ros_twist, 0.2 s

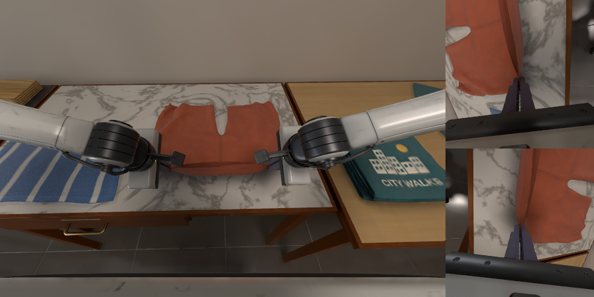R 426 -155 240, 40 1 -92, 92 2 40, 4. L 418 172 240, 40 1 -92, -92 -2 -40, 4. Base. Head 0 52. Camera 146 0 683, 62 0 -79, 0 -100 0

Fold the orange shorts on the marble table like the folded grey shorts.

right_twist: {linear: {x: -0.083, y: -0.004, z: -0.095}, angular: {x: 0.00, y: 0.10, z: 0.00}}
right_gripper: {position: 0.004}
left_twist: {linear: {x: -0.083, y: -0.002, z: -0.096}, angular: {x: 0.00, y: 0.10, z: 0.00}}
left_gripper: {position: 0.000}
cmd_vel: {linear: {x: 0.000, y: 0.000}, angular: {z: 0.00}}
head: {pan: 0.00, tilt: 0.00}
